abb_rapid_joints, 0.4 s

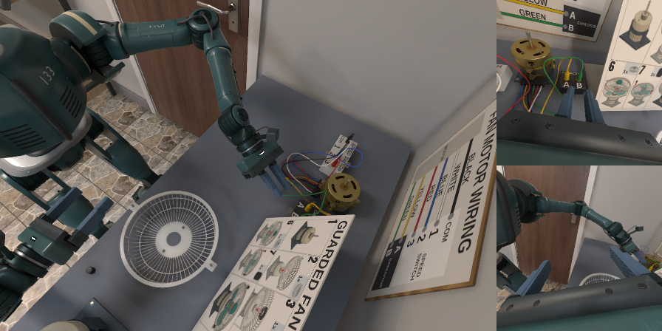R joints 25 19 2 119 -70 90 -62, 364 -92 186, -10 99 -7, 90 12 41, 110. L joints 98 43 -107 90 -134 35 63, 680 186 95, 83 -22 -52, -24 -97 2, 20. Torso joints 274. Base. Camera 738 -115 687, -24 46 -86, 85 52 4
T_ROB_R: MoveAbsJ [25.0,18.7,2.3,119.1,-70.1,89.7,-61.5], vmax, fine, tool0;
T_ROB_R: g_MoveTo 110.0;
T_ROB_L: MoveAbsJ [98.1,43.3,-106.6,90.3,-134.2,34.9,63.1], vmax, fine, tool0;
T_ROB_L: g_MoveTo 20.2;
Set_torso [274.4];
Set_base [0.0,0.0,0.0];

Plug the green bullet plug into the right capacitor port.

T_ROB_L: MoveAbsJ [110.6,47.2,-108.0,96.8,-103.8,51.3,43.9], vmax, fine, tool0;
T_ROB_L: g_MoveTo 60.2;
Set_base [-0.1,0.0,0.0];
